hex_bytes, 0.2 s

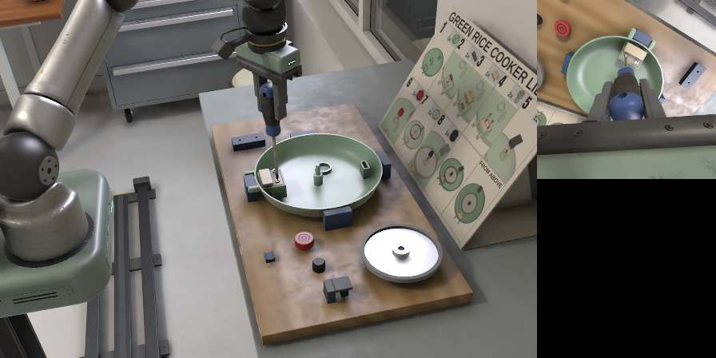R -35 557 948, 0 100 1, -69 -1 73, 33. Camera 778, -4 60 80, 100 7 0

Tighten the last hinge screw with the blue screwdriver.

7FF8017D17FA80A426FE7
